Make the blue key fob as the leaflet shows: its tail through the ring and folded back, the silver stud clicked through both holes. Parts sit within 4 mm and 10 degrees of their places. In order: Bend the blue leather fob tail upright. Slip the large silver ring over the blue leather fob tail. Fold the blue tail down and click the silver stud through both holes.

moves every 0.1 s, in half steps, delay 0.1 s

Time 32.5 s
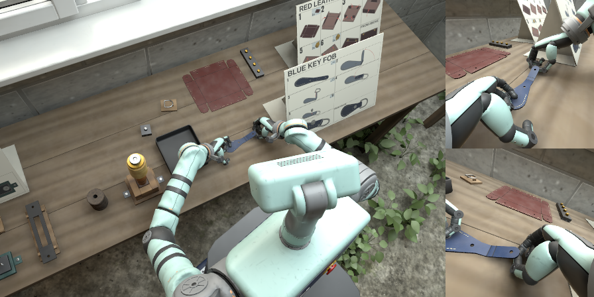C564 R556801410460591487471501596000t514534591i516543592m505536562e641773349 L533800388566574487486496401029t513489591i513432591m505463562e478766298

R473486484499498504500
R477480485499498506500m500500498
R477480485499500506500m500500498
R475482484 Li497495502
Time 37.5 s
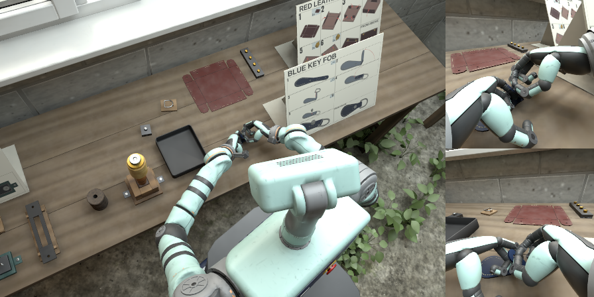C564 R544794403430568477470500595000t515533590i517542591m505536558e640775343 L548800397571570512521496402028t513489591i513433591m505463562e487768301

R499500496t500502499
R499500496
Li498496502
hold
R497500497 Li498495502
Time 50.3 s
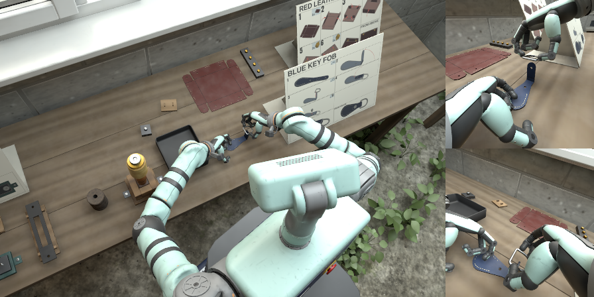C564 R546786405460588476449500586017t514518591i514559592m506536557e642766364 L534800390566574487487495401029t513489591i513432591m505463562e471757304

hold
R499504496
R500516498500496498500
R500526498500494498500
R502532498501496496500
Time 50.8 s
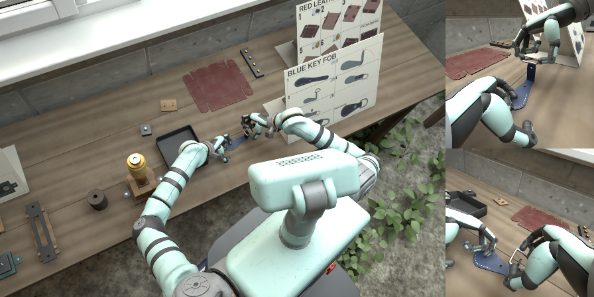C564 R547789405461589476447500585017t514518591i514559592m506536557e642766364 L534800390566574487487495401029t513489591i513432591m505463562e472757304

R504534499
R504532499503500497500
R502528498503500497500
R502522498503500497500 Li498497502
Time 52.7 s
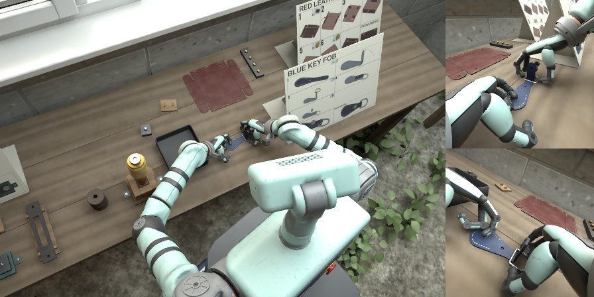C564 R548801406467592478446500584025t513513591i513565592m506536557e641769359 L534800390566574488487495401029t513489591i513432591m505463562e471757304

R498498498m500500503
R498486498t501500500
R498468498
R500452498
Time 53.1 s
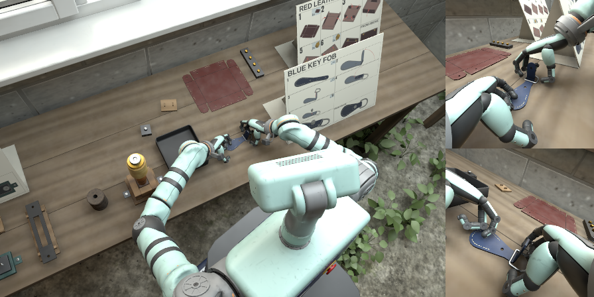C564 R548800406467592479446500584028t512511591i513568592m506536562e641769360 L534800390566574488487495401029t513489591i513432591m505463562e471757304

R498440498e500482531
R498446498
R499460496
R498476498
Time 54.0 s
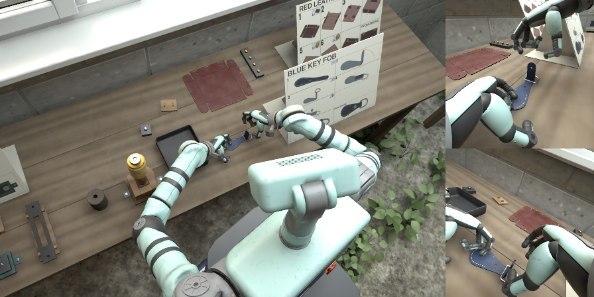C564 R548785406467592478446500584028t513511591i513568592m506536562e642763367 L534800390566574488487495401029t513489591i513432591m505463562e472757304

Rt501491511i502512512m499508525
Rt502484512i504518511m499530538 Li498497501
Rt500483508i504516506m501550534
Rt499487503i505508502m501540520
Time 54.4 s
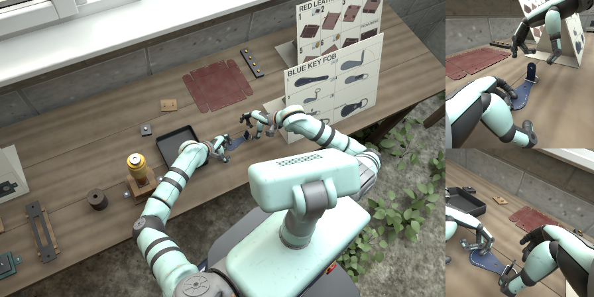C564 R548785406467592478446500584055t515500603i515584604m504550594e642763367 L534800390566574487487495401029t513489591i513432591m505463562e472757304

Rt498494500i504503500m501526504
Rt499497499i503500500m500512500
hold
hold
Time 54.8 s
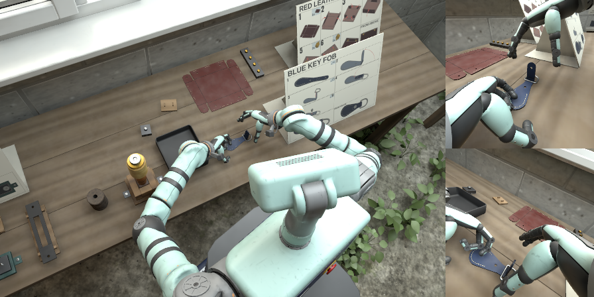C564 R548785406467592478446500584081t513490603i520589604m505587605e642763367 L534800390566574487487495401029t513489591i513432591m505463562e472757304

R498482498500498498500t500509501i500492501m500492500
R493466503501496496500t500515501i500487501m500489499
R471468522503492495500t500516501i500486501m500489500
R450478542506490493500t499513500i500488500m500489500
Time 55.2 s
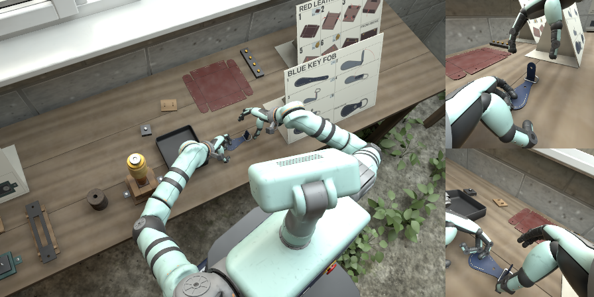C564 R547781407469593478444501583067t513500604i520579605m505580605e642761370 L534800390566574487487495401029t513489591i513432591m505463562e472757304

R436486558506490491500t499513500i500488500m500488500e425494566
R429492563506488491500t500514500i500489500m500488500e413496561 Li498497502
R419494552508486491500t500511500i500488500m500488500e407496554
R412494537510488492500t500504500i500495500m500490500
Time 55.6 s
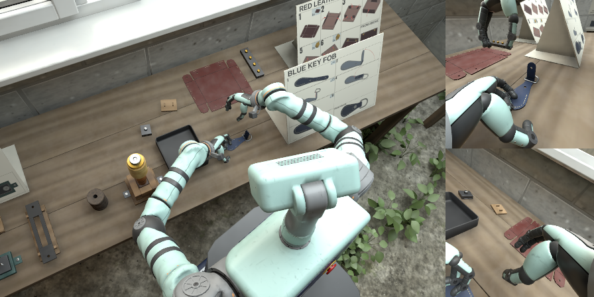C564 R532779420477595480437501578038t513515604i520565606m505567605e627759384 L534800390566574487487495401029t513489591i513432591m505463562e472757304

R406496511510488492500t500502500i500495500m500495500
R401500485510488492500i500498500m500499500
R401500473509488494500t500504499i500496499m500499499
R402502469508488493500t501500500i500499500m500499500
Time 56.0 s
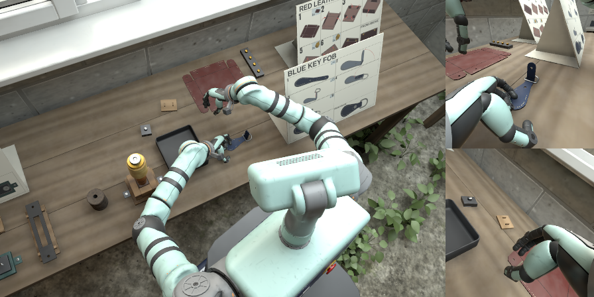C564 R512779422485598484430501571028t513519604i520559606m505560605e606758392 L534800390566574487487495401029t513489591i513432591m505463562e472757304

R401502467508488493500t500504499i500497499m500497499
R403502467509488494500t500500501i500501500m500499500
R403504467509488494500t500503500i500499500
R403504467509488494500t500499501i500502501
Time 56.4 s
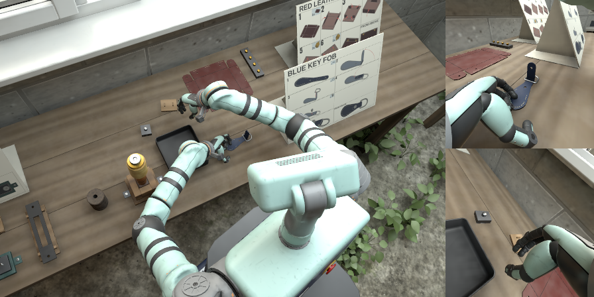C564 R491780416492599489424501565024t513521604i520557605m505558605e585756392 L534800390566574487487495401029t513489591i513432591m505463562e472757304

R402506469509488494500t500499500
R403512473509488496500i500501500
R414520482509488496500
R426526490509490496500
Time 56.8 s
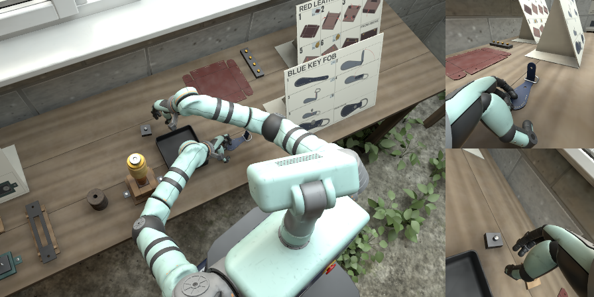C564 R469782410498600495418501557025t513520605i520558605m505558605e564751388 L534800390566574487487495401029t513489591i513432591m505463562e472757304

R446524495506492499500
R466518495504494499500
R485508495
hold
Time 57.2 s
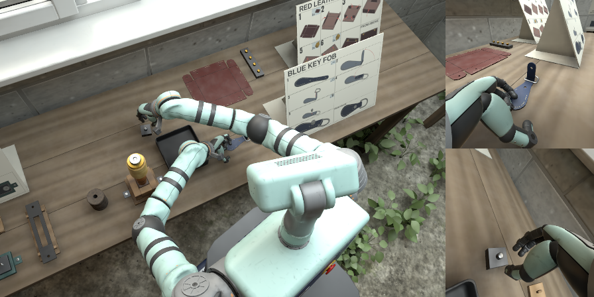C564 R459787410501600499415501553026t513520605i520558605m505558605e552746383 L534800390566574487487495401029t513489591i513432591m505463562e472757304

R503500495502500502500
hold
hold
R492510490t500503500i500497500m500498500
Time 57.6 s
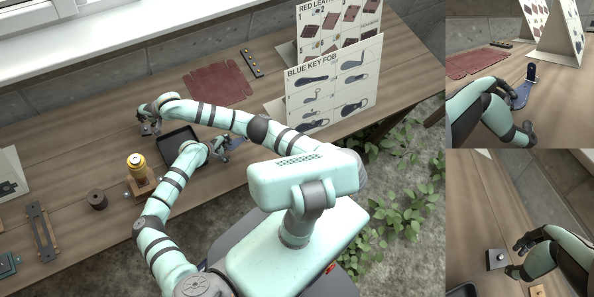C564 R459787410500600500415500553026t513520605i520558605m505558605e552746383 L534800390566574488487495401029t513489591i513432591m505463562e472757304

R484520486i500499500m501500500
R488524489t500505499i500498500m500499500
R494524491t500502500i500497500m500497500
R499520494t500503500i500498500m500499500
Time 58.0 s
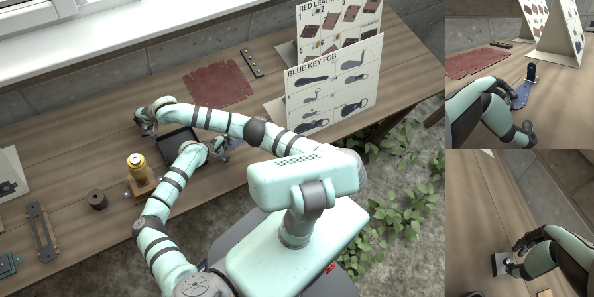C564 R456792409500600500415500553021t513524604i520557605m505558605e549746380 L534800390566574488487495401029t513489591i513432591m505463562e472757304

R501516494t500500501m500499500
R503510495t500501500i500499500
Rt500504499i500497500m500498500
Rt500499500i500499500
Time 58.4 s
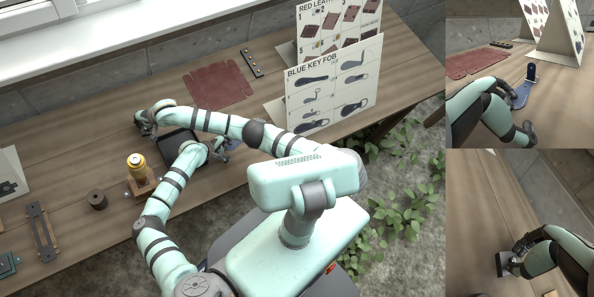C564 R456794408500600500415500553018t513525604i520555605m505556605e548746379 L534800390566574488487495401029t513489591i513432591m505463562e472757304

hold
Ri500501500
Rt500503500i500495500m500496500
Ri500495500
Rt500504500m500496500
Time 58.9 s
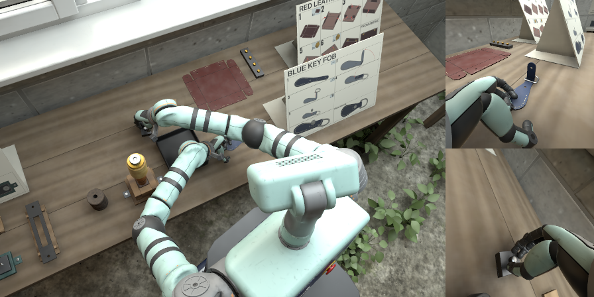C564 R456794408500600500415500553014t513526604i520552605m505553605e548746379 L534800390566574488487495401029t513489591i513432591m505463562e472757304

Rt500505500i500495500m500496500
Ri500495500m500496500
Rt500501500i500495500m500496500
Ri500499499m500496500
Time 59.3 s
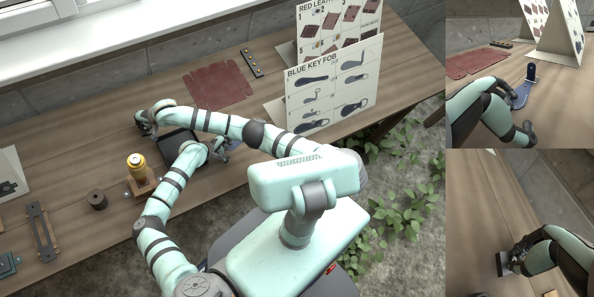C564 R456794408500600500415500553007t513527605i520547606m505548605e548746379 L534800390566574488487495401029t513489591i513432591m505463562e472757304

Rt500503499i499498499m500500499
Rt501509498i499496499m500499499
Rt501514496i498494498m500497498
Rt502517494i498492497m500494497
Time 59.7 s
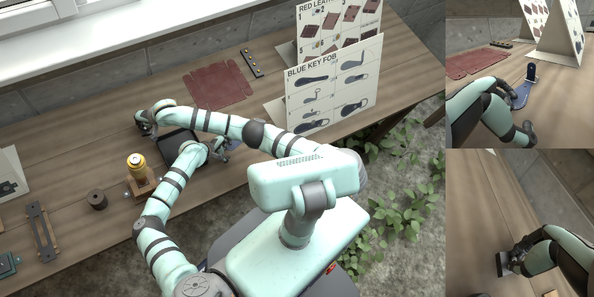C564 R456794408500600500415500553006t512528605i520546606m505547605e548746379 L534800390566574488487495401029t513489591i513432591m505463562e472757304

Rt502515495
R505494497
R505480497 Li498498502
R515462499
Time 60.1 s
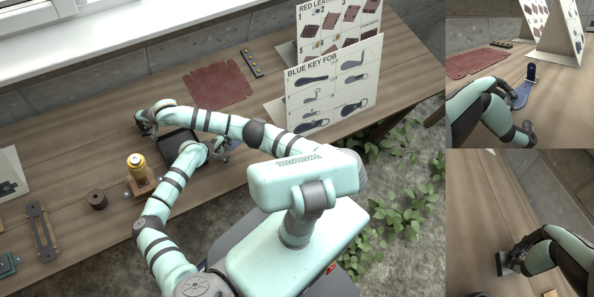C564 R456793408500600500415500553004t513529605i520545605m506547605e548746379 L534800390566574488487495401029t513489591i513432591m505463562e472757304

R536448504500504498500
R559446511500508498500
R579452515500510500500 Li498497501
R592464520500510500500
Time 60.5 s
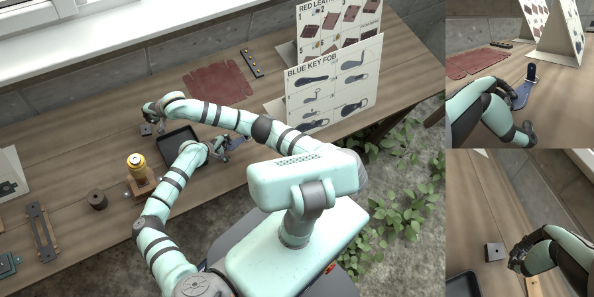C564 R465783411500600500417499556004t512529605i520545605m506547605e556748384 L534800390566574488487495401029t513489591i513432592m505463562e472757304

R600482521498510498500
R604496522498510498500
R604500522498510498500e589516523
R604500522498512498500
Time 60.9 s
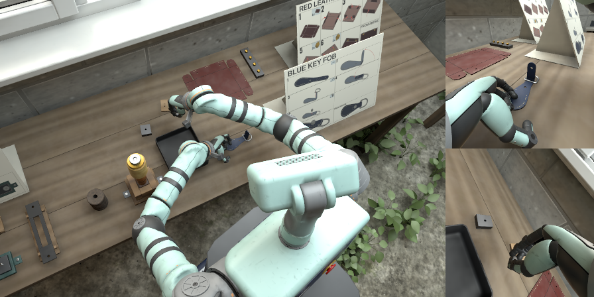C564 R487779416499600500422499563004t512529604i520545605m506547605e574755390 L534800390566574488487495401029t513489591i513432591m505463562e472757304

R604498522500512498500
R604498522500510498500
R604500522498510498500
R603500518498510498500
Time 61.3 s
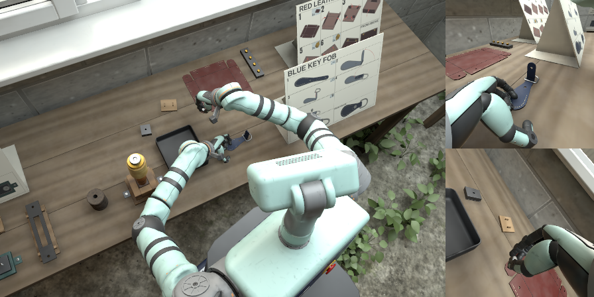C564 R510779422499600500428499569004t512529604i520545605m506547605e595757393 L534800390566574487487495401029t513489591i513432591m505463562e471757304

R601500513498510498500
R596504500498512498500
R590506480500510498500 Li498497502
R583508467500510498500
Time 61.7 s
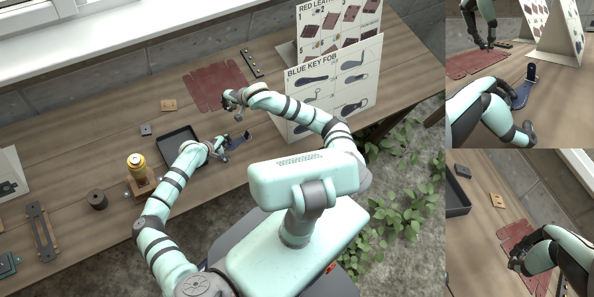C564 R532780424500600500433500574004t512529604i520545605m506547605e615756391 L534800390566574487487495401029t513489591i513432591m505463562e471757304

R576510459498510498500
R563512454498508500500
R545516450500506500500
R530516453500506498500
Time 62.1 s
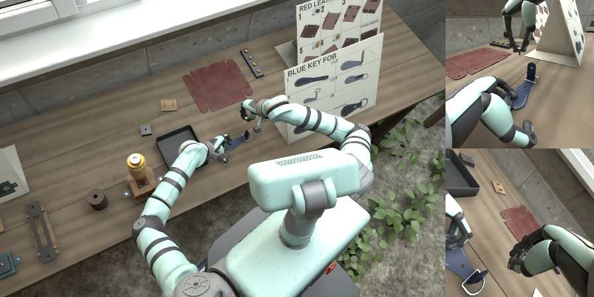C564 R548783415499600500438499579004t512529604i520545605m506547605e632755384 L534800390566574488487495401029t513489591i513432591m505463562e471757304

R517514459498506498500
R509510469
R503504484
hold
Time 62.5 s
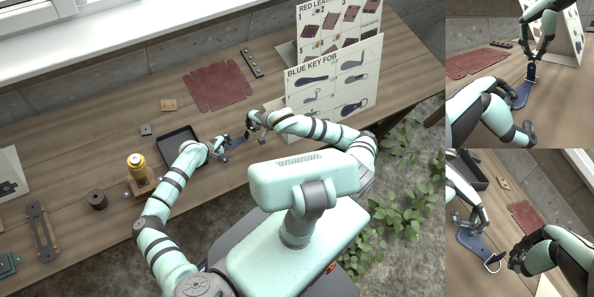C564 R551785408500600500441500580004t512529604i520545605m506547605e638757379 L534800390566574488487495401029t513489591i513432591m505463562e471757304

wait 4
R498500498 Li498497501
hold
hold
hold
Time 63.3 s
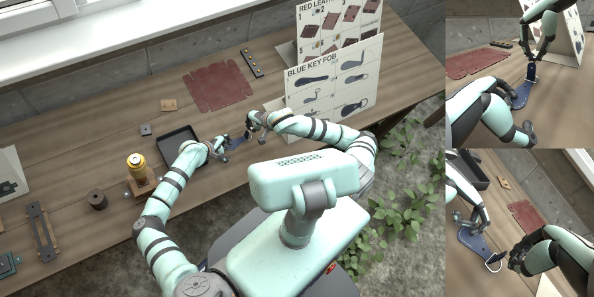C564 R551786408500600500441500580004t512529604i520545605m506547605e638757379 L534800390566574487487495401029t513489591i513432591m505463562e471757304

R486496489500502500500
R475496482
R469500481500502500500
R470504479
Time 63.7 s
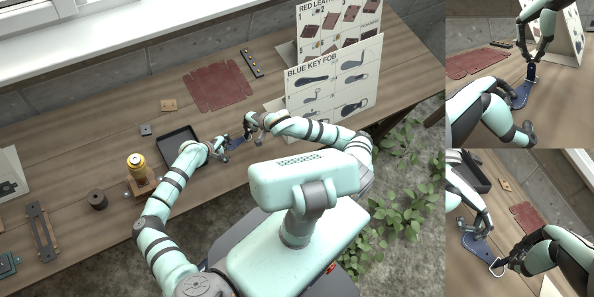C564 R548786406500600500441500581004t512529604i520545605m506547605e635759379 L534800390566574487487495401029t513489591i513432591m505463562e471757304

R473506482
R477510485 Li498497502
R481512486
R486512489
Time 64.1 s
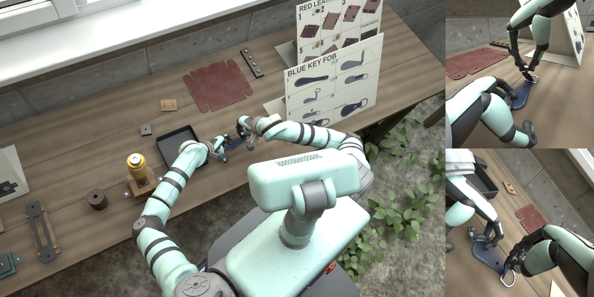C564 R543788403500600500442500581004t512529604i520545605m506547605e628763379 L534800390566574487487495401029t513489591i513432591m505463562e471757304

R491514494
R495516495
R497516495
R499514496
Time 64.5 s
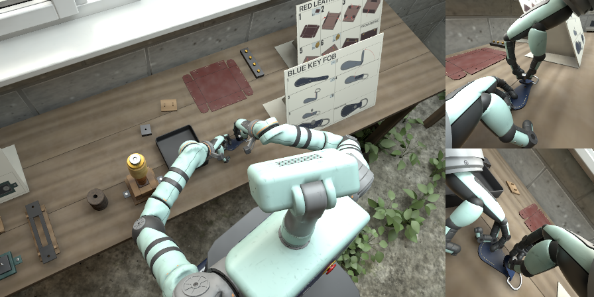C564 R541791402500600500442500581004t512529604i520545605m506547605e627765378 L534800390566574488487495401029t513489591i513432591m505463562e471757304

R498512498
R500510500
R504508501
R506506501
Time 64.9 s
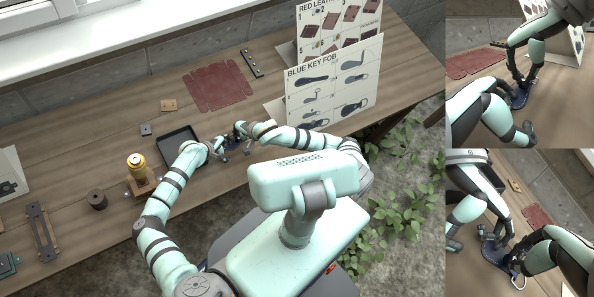C564 R541794402500600500442500581005t512529605i520545606m506547605e627766377 L534800390566574488487495401029t513489591i513432591m505463562e471757304

hold
Li498498501
hold
Rt503514495i499493498m499493497
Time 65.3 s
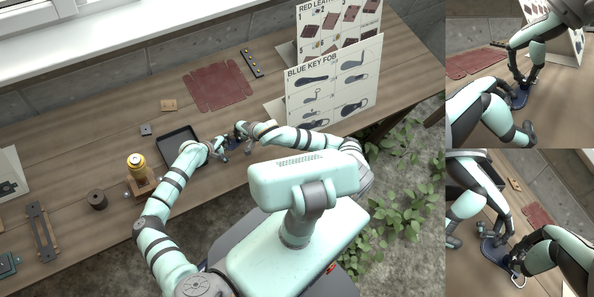C564 R542795403500600500442500581004t513529605i520546606m506547605e628765377 L534800390566574488487495401029t513489591i513432591m505463562e471757304

hold
hold
R500500498
R500502498
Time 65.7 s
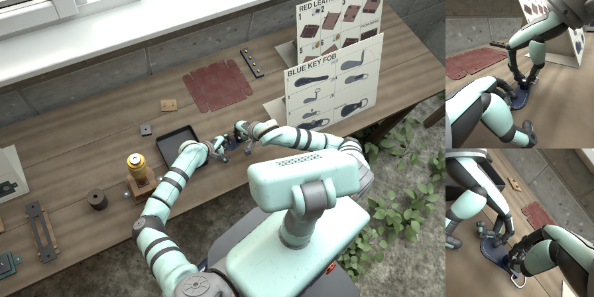C564 R542794403500600500442500581004t514530604i521545606m506547605e628765377 L534800390566574487487495401029t513489591i513432591m505463562e471757304

R498502498 Li498498502
R498502498
R498504498
hold
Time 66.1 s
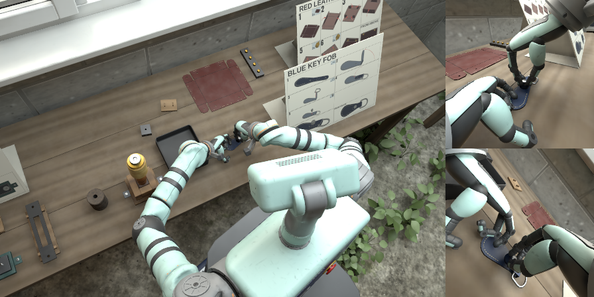C564 R542795403500600500442500581004t514530604i521545606m506546605e628765376 L534800390566574488487495401029t513489591i513432591m505463562e471757304

hold
R498502498
R501504496
hold
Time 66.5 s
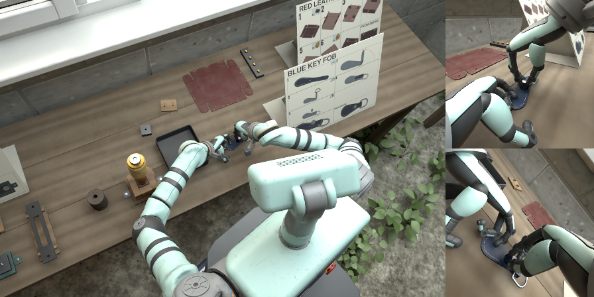C564 R542795403500600500442500581004t514529604i521545606m506546604e628766376 L534800390566574488487495401029t513489591i513432592m505463562e471757304

R498504498 Li498498501
hold
Rt500514495m499495497
hold
hold
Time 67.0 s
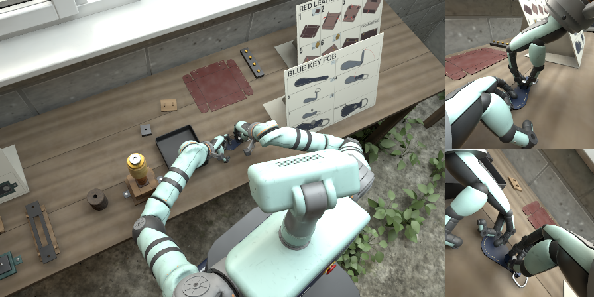C564 R542796403500600500442500581004t514529604i521545606m506546604e628766376 L534800390566574488487495401029t513489591i513432591m505463562e472757304

R500500498 Li498499501
R500496498
R500494498
R500492498
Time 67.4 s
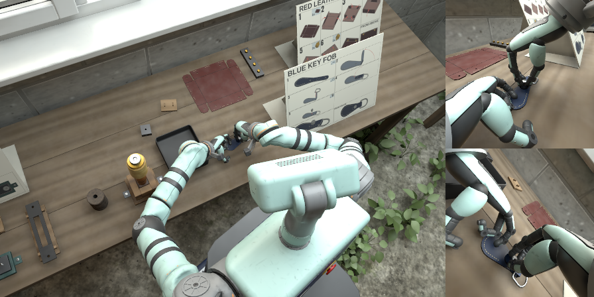C564 R542795403500600500442500581003t513530604i521545606m505546604e629765376 L534800390566574487487495401029t513489591i513432591m505463562e472757304

hold
R500498500
R500500500
R500502498 Li498499502
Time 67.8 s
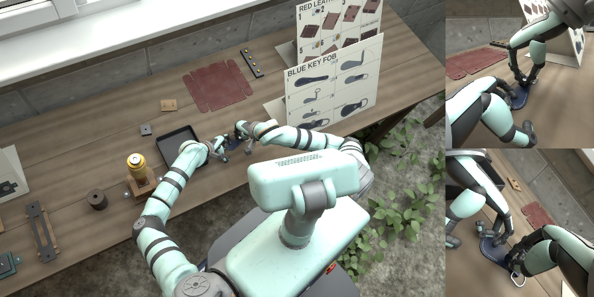C564 R542795403500600500442500581003t513530604i521545606m505546604e629765377 L534800390566574487487495401029t513489591i513432591m505463562e472757304

R498502498
R498502498
R498504498
R500504498t502513496i497493497m500496499
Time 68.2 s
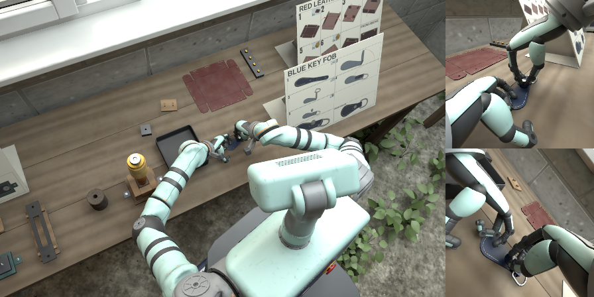C564 R542795403500600500442500581003t513530604i521545606m505546604e629765377 L534800390566574488487495401029t513489591i513432592m505463562e471757304

hold
hold
R498504498
R497506497t501517494i497489495m500494497
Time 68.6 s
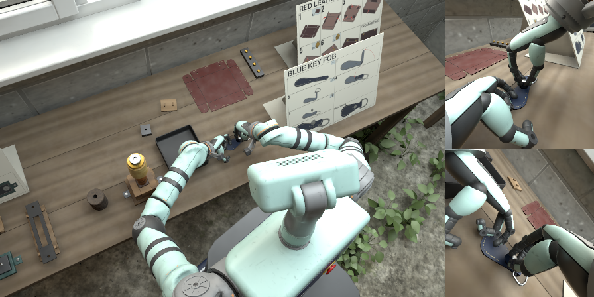C564 R542795403500600500442500581003t513530604i521546606m505546604e629765376 L534800390566574488487495401029t513489591i513432592m505463562e472757304

R498508498t501518493
R498512498m500494497
R498514498
R498516498 Li499500501
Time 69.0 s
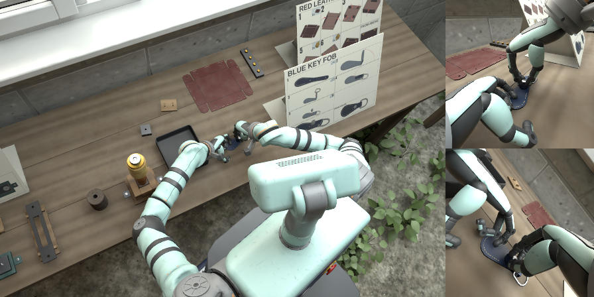C564 R542796403500600500442500581003t513530604i521544605m505546604e628766376 L534800390566574488487495401029t513489591i513432592m505463562e472757304

R498516498
R499516496t502520492
Li499500500
hold
R498516498
hold
Li499501501
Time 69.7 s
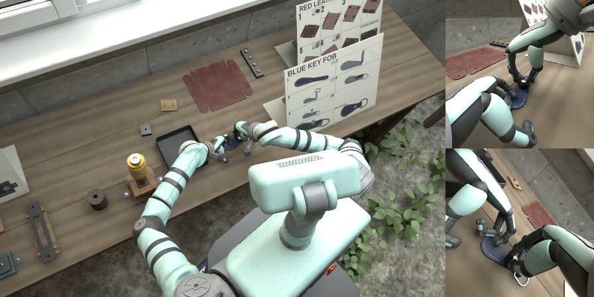C564 R542796403499600500442499581003t513529604i521544605m505545603e628766376 L534800390566574487487495401029t513489591i513431591m505463562e472757304

R499512496
R499508496
R498504498
R498498498 Li499501502
R498494498
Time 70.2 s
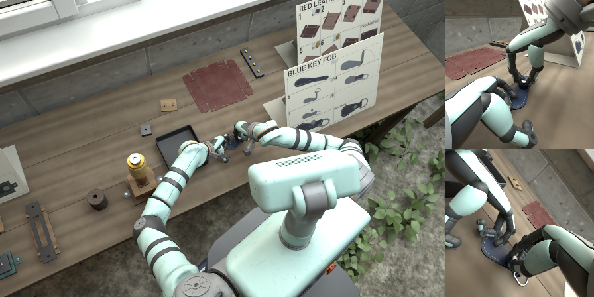C564 R542796403500600500442500581003t513529604i521544605m505546604e628766376 L534800390566574487487495401029t513489591i513432591m505463562e472757304

R497492497
Rt502519493m499492496
R499494496
Li498499501
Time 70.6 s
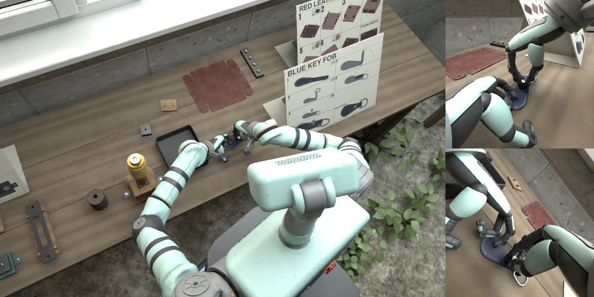C564 R541795403500600500442500581003t513530604i521545605m505547605e628766376 L534800391566574487487495401028t513489591i513433591m505463562e471757304

hold
hold
hold
hold
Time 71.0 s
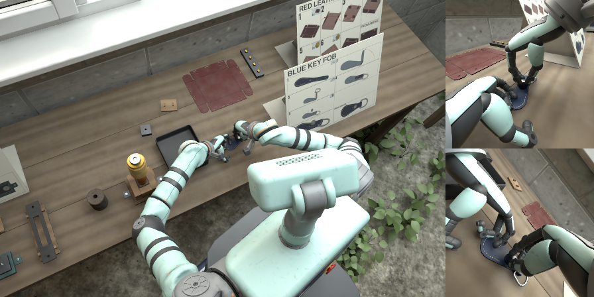C564 R541795403500600500442500581002t513531604i521545605m504546604e628766376 L534800390566574487487495401029t513489591i513433591m505463562e471757304

Li498499502
hold
Rt501511496i498494497m500495497
Rt500502500i500499500m500499500
Rt500499500i500501500m500501500 Li498498501
Rt500499500i500501500m500502500
Rt500499500i500502500m500502500
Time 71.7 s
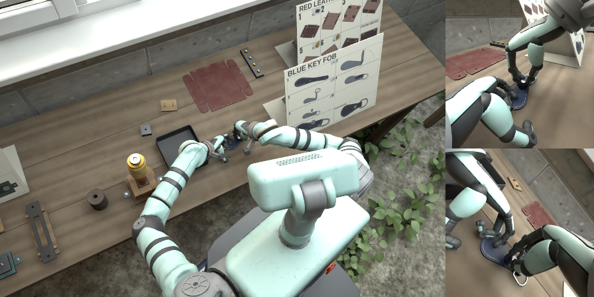C564 R541795403500600500442500581005t512529605i522546606m504547605e628766376 L534800390566574488487495401029t513489591i513433592m505463562e471757304

Rt500498500i500502500m500503500
Rt500493499i499510499m500508500
Rt500488499i500514499m500513500
Rt500488500i499514500m501513501
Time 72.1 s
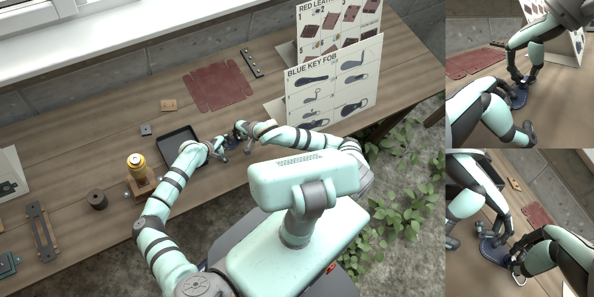C564 R541795403500600500442500581011t512526605i521550606m504551605e628766377 L534800390566574487487495401029t513489591i513432591m505463562e471757304

Rt500492500
hold
hold
hold
